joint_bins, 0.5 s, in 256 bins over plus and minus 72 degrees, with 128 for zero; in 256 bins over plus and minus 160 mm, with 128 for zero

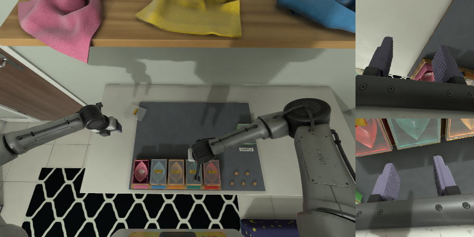R joints 72 27 -122 125 52 -69 -70, 286 -93 128, -1 0 -100, 1 100 0, 54. L joints 61 62 -94 111 67 -67 64, 415 328 153, 0 -2 -100, 18 -98 2, 63. Torso joints 500. Base. Head 0 69. Camera 216 0 823, 36 0 -93, 0 -100 0

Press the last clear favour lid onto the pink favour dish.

139 163 123 131 132 140 96 147 123 101 135 85 137 134 162 156 128 128 128 128 128 128
